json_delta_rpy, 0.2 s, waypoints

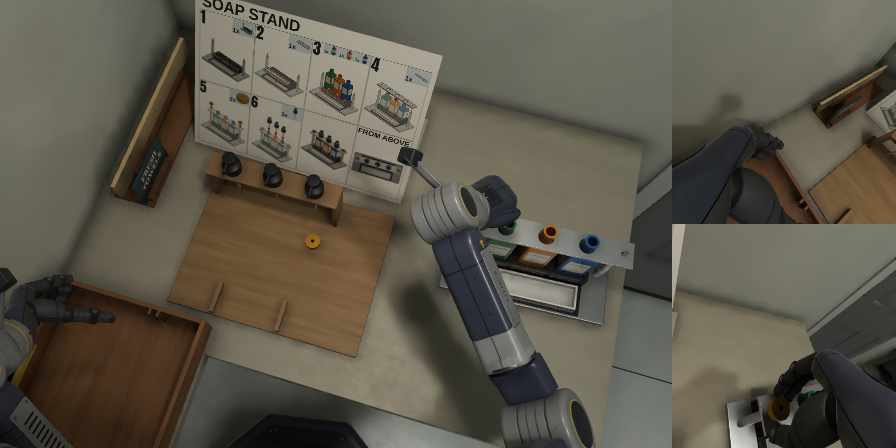R 556 -265 148, 0 0 -100, 67 -74 0, 27, tips 14 25 124, 24 67 125, 7 67 126, -10 42 56, -22 42 51. L 340 303 197, 36 -56 -75, -44 -81 39, 96, tips 15 12 123, 21 -106 124, 4 -106 125, -13 -107 122, -28 -104 102. Base. Camera 173 -94 1072, 35 5 -94, 11 -99 -1

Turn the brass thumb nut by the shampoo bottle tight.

{"right": {"position": {"x": -0.6, "y": 0.1, "z": -1.1}, "rotation": {"roll": 0.5, "pitch": 0.0, "yaw": 27.5}, "grip": 0.30, "thumb": {"thumb_x": 0.1, "thumb_y": -0.9, "thumb_z": 0.1}, "index": {"index_x": 0.0, "index_y": 2.0, "index_z": 0.0}, "middle": {"middle_x": 0.0, "middle_y": 0.3, "middle_z": 0.1}, "ring": {"ring_x": 1.0, "ring_y": -3.0, "ring_z": 3.0}, "little": {"little_x": 1.0, "little_y": -2.0, "little_z": 5.0}}, "left": {"position": {"x": 0.6, "y": -0.3, "z": -0.2}}, "base": {"forward": 0.1, "left": -0.3, "turn_left": 0.0}}
